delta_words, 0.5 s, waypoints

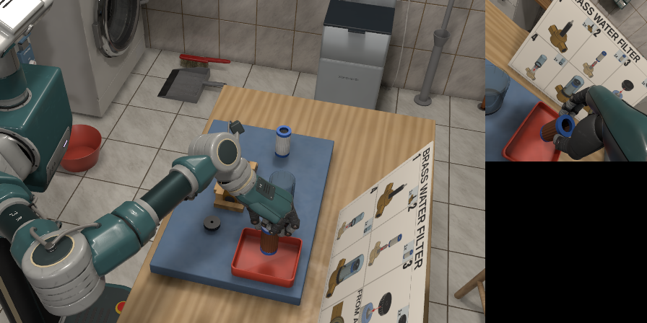R 69 914 741, 1 100 0, 98 -1 -19, 28, tips 16 24 124, 24 67 126, 6 68 125, -10 43 56, -22 42 51. Camera 1061, 1 70 71, 100 -1 0

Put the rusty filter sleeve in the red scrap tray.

R down 43 near 1 tipaway 0 close 15t501511498i499495499m500495498r500500500l500500500
